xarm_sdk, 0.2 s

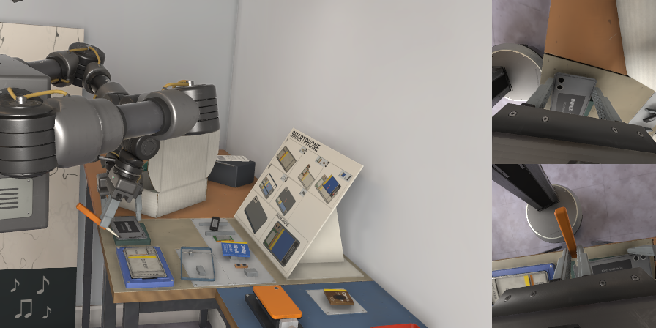R 343 131 857, -35 7 -93, 19 98 0, 13. L 431 241 819, 11 -3 -99, 98 -19 11, 72. Camera -146 -1227 1366, 52 82 -23, 85 -52 9
right.set_servo_cartesian([343.0, 130.9, 856.7, -179.9, -21.0, 169.2])
right.set_gripper_position(98)
left.set_servo_cartesian([430.9, 240.8, 818.9, 173.5, 0.3, 79.2])
left.set_gripper_position(560)

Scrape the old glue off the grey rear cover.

right.set_servo_cartesian([358.2, 128.7, 852.5, -179.9, -21.0, 169.2])
right.set_gripper_position(0)
left.set_servo_cartesian([430.9, 240.8, 818.5, 173.8, 0.2, 79.2])
left.set_gripper_position(528)
